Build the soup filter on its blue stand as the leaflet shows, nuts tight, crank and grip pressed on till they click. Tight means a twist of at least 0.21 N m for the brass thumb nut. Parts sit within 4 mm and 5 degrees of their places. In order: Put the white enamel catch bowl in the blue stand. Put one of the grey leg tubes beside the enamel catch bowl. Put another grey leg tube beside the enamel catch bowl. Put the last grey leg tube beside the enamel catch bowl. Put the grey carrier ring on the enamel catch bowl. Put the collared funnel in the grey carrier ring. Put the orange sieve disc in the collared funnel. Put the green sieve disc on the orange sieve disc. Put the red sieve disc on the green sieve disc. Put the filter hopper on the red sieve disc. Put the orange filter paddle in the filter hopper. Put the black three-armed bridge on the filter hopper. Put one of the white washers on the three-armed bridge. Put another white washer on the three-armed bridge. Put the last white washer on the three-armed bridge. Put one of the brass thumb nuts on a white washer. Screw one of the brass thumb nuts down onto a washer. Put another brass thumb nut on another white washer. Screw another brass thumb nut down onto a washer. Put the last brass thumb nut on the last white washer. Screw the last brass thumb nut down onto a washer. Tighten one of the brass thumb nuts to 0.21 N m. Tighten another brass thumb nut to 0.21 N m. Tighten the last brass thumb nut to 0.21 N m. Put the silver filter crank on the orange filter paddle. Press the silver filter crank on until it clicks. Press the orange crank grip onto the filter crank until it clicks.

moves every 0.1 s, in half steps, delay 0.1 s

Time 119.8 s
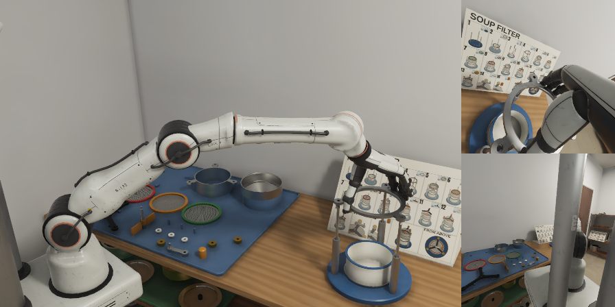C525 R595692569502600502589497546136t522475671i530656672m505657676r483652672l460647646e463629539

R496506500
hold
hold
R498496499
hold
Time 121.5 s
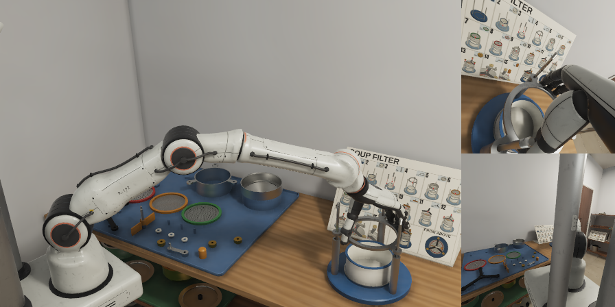C525 R595720569502600502589498546136t522475671i530656672m505657676r483652672l460647646e466634539

R496510498
hold
hold
R497500501t496512502i499488503m501487502r501493502
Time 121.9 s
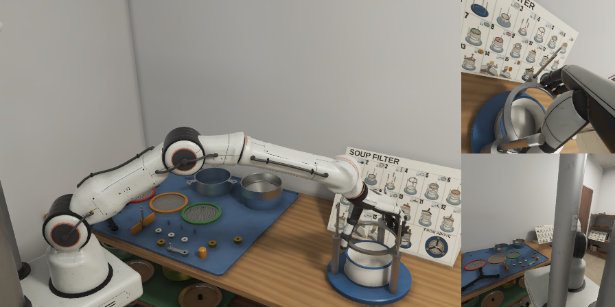C525 R595722569502600502589497546136t522475671i530656672m505657676r483652672l460647646e466634539

Rt499504501i500496501m500496501r500498501
Rt500499500i500501500m500501500r500501500
Rt500499499i500501499m500501499r500501499l500501499
Rt500499499i500501499m500501499r500502499l500502498
Rt500498498i500502498m500502498r500502498l500505497
Rt499496497i500506496m500506495r500507495l500506496
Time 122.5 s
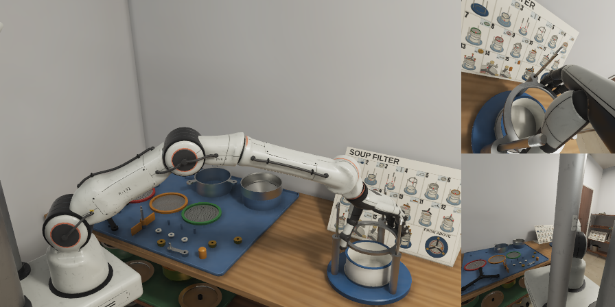C525 R595722569502600502589497546136t523472669i531659670m505660674r482655670l461646646e466634539

Rt500493494i499508494m500508492r500508493l500512492
Rt499497497i499504497m501505495r500509493l501509493
Rr500506496l499510492
Ri500499501m500499500
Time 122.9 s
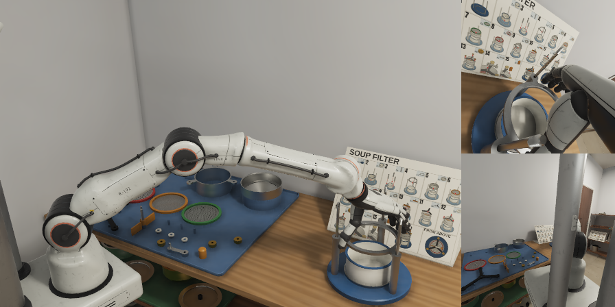C525 R595722569502600502589497546136t522468665i530665666m505667668r482664663l461656639e466634539

Rm500499500l499505496
Rl499505496
R496494500
R496488500
R498482499
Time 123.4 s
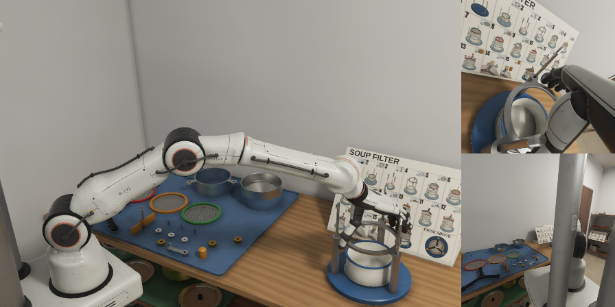C525 R595722569502600502589497546136t521468665i530665666m506666668r482666662l460661636e466634539

R498476499
R498468499
R496458500
R496460500
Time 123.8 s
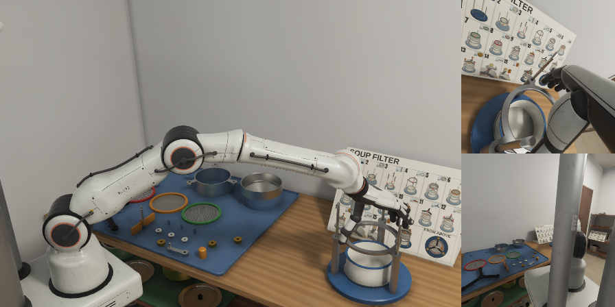C525 R595717569502600502589497546136t521468665i530665666m506666668r482666662l460661636e465633539

R497468501
R498482499
hold
hold
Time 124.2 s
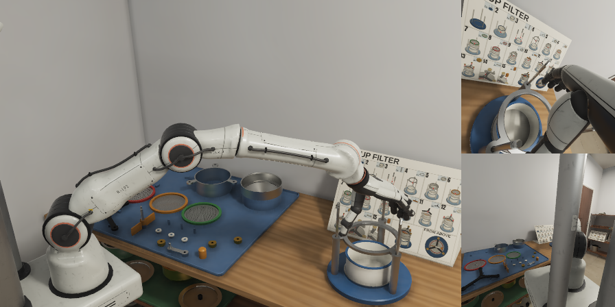C525 R595711569502600502589497546136t521468665i530665666m506666668r482666662l460661636e465631539

hold
Rt500501501i500499501
Rt500504503i501496504m501497502r500487504l500499501
Rt501509507i503490508m502492506r500440501l502470515
Rt500513508i504489507m503487508r502402467l506422509
Rt504513507i502487507m502487508r503415433l509402468
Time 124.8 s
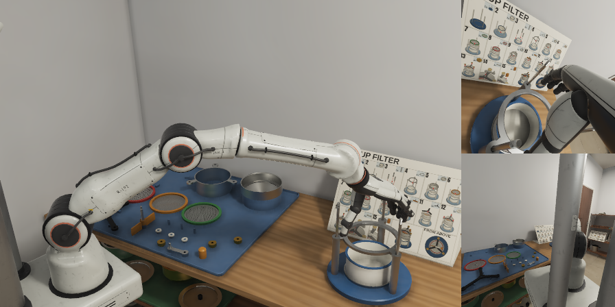C525 R595711569502600502589497546136t522474670i532658673m507660672r482620666l462640648e465631539

Rt500508503i501493503r503459438l507434434
R497496501r501492473l503477448
Rt498500500r501500496l501499481
Rr501500497l501500497
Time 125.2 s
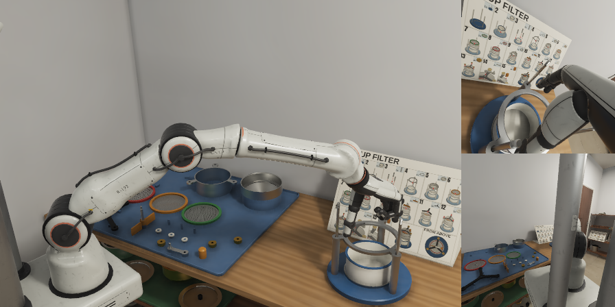C525 R595711569502600502589497546136t522485675i534649677m509650678r485557599l469554591e465631539

Rr501500497l501500497
Rr500500497
Rr500500497l501500498
Rl500501498
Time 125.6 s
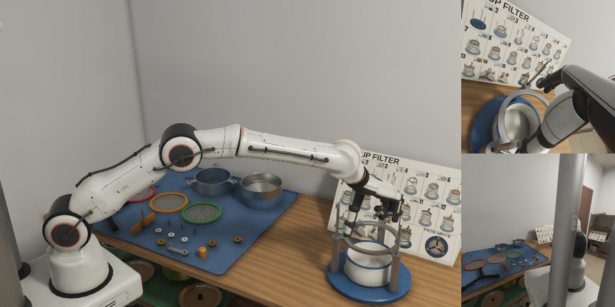C525 R595711569502600502589497546136t522484675i534649677m509649678r486557596l470554586e465631539

hold
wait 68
R487480495t500508501i500494501m500497499
R476458490501500498500t500513501i500488501m500491499
R466430483t500515501i500486501m500488500
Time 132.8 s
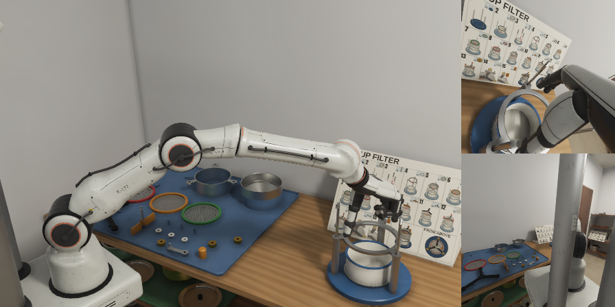C525 R594709568502600502589497546135t522489676i534644678m509647678r486557594l470555585e462627538

R458420480501502498500t499513500i500488500m500487500
R453412482501502498500t500513500i500488500m500487500
R449414492501502498500t500514500i500489500m500488500
R447426517501502498500t500514500i500488500m500488500
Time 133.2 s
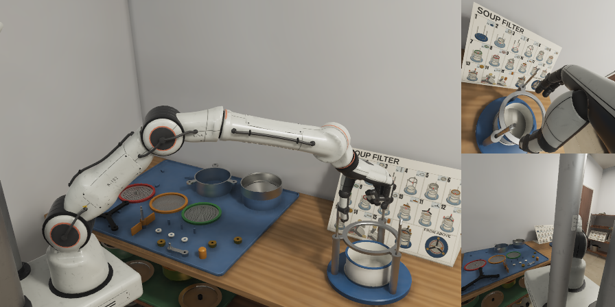C525 R585691565505600504589494545099t521508676i534627678m508630678r486557594l470555585e450614536

R445440544501502498500t500512500i500488500m500488500
R450464568502502496500t500510500i500488500m500488500
R456484583502504494500t500509500i500488500m500488500
R463498593502504494500t500508500i500488500m501488500
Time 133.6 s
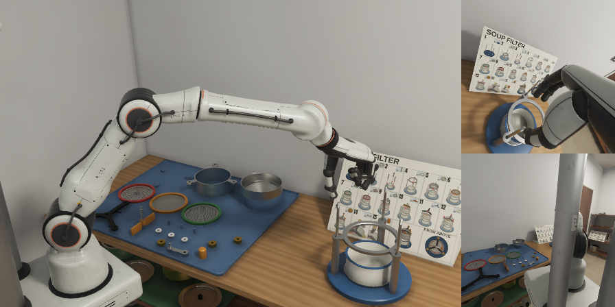C525 R576681573508600505590491543072t521521677i534613678m508616678r486557594l470555585e441606539

R466502592502502494500t500508500i500488500m501488500
R466506590502502494500t500509500i500487500m500488500
R466504590502502494500t500509500i500487500m500488500
R466506590502502494500t500510500i500494500m500488500
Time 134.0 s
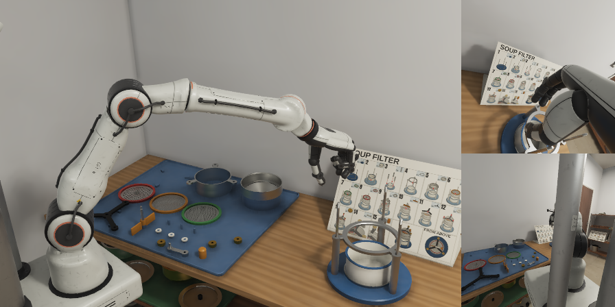C525 R568682596513599506591485540041t521534677i534594678m509598678r486557594l470555585e434602546

R464508589502502494500t500510500i500495500m500495500
R460512589502504494500t500503500m500495500
R457514586502504494500t500504500
R454520583502502494500t500502499i500498499m500498499r500500499
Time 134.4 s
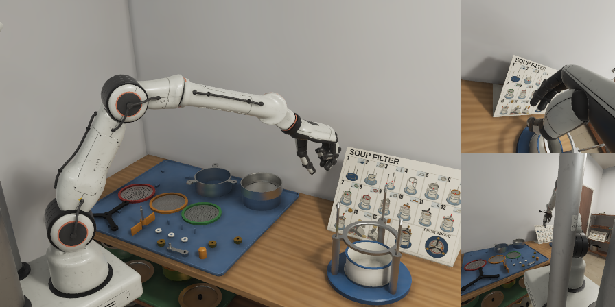C525 R561685616517598507591481537024t521543677i534588678m509588678r486557594l470555585e430602552

R451524579502502494500t501510497i499495498m500496498r500501497l500501498
R449530574502502494500t500501500i500499500m500499500r500500499l501500500
R444534572502502494500t500505499i500498500m500497500r500500498l501500499
R441538568502504494500t500509498i499496499m499496499r500500496l501500496
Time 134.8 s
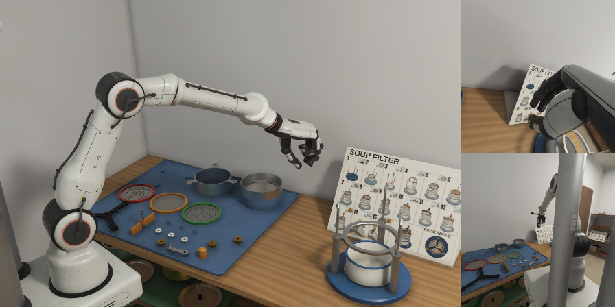C525 R550691633521597508591477536016t522548676i533585678m509586677r486557593l470556584e426602558

R440540564502504494500t499498501i500502500m500502501r500500501l500500501
R440544559502502494500
R436548558504502495500l500500503
R436546558504502495500
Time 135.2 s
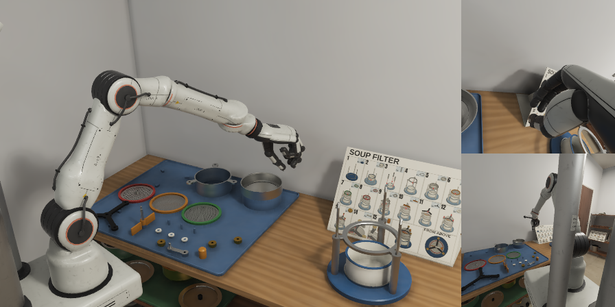C525 R537700647525596509590473533018t521547676i533586678m509587678r486557593l470555584e423602564

R436544558502502494500
R437546556502502496500
R437548556502502496500
R439546557502502494500
